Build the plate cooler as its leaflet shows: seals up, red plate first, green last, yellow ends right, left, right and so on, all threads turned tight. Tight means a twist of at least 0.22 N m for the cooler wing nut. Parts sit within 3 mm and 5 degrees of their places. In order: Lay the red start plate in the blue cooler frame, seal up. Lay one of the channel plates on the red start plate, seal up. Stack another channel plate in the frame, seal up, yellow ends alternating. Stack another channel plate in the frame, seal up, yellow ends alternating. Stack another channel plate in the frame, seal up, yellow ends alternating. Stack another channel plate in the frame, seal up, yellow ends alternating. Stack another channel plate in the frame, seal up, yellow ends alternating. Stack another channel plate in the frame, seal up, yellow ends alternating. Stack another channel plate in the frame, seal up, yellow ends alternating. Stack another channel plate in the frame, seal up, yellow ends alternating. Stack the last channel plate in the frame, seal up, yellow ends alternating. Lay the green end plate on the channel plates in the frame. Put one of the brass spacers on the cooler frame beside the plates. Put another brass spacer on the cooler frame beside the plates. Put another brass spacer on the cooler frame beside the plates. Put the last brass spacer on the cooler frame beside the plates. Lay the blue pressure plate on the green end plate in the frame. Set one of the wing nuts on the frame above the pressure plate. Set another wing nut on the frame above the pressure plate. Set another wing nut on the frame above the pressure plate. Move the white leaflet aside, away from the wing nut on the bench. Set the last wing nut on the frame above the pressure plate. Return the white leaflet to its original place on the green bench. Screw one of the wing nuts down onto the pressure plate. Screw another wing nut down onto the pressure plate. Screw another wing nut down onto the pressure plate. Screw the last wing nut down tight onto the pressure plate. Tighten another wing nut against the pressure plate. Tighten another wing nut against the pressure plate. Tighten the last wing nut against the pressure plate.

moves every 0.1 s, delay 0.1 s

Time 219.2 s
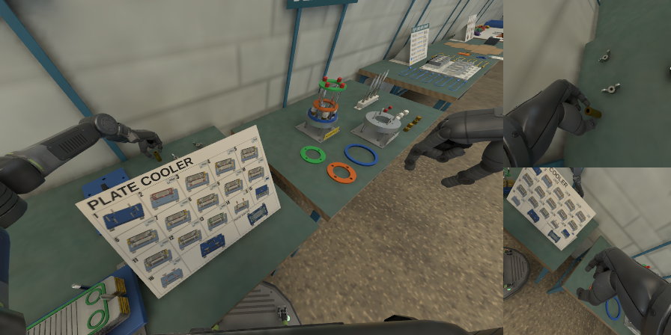C548 R577558297500600500426500567024t515519624i515574625m506543574r490540566l478539560e635549228 L396624382500600500460500408016t515475625i516433626m506456575r490460567l478461560e381563284 E497546

Lt500495500i500506500
Lt500495500i500506500
L500499500t500495500i501506500
L500497500t500495500i501506500
L500493499t500497499i501505499m500500499r500500499
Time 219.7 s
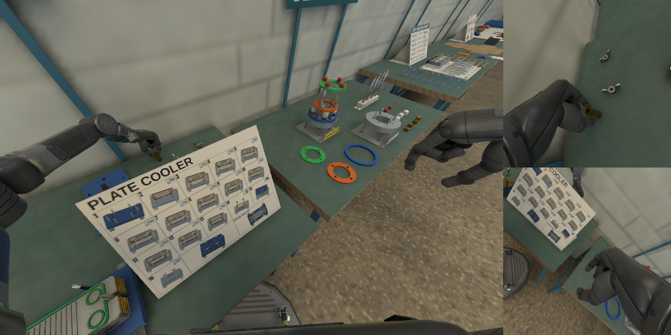C548 R577558297500600500426500567024t515519624i515574625m506543574r490540566l478539560e635549228 L396624382500600500460500408007t515470625i516440626m506456575r490460567l478461560e381563284 E497546

L499483497t501491497i501509496m500500497r500500497l500499498
L496474494t501486495i502514494l501500497
L491467483500502500500t502485495m500500497r500500497l501499497
L486463472500504500500t502485495i502514495m500500497r500500497l501499497
L480463462500505500500m500500497r500500497e476483466
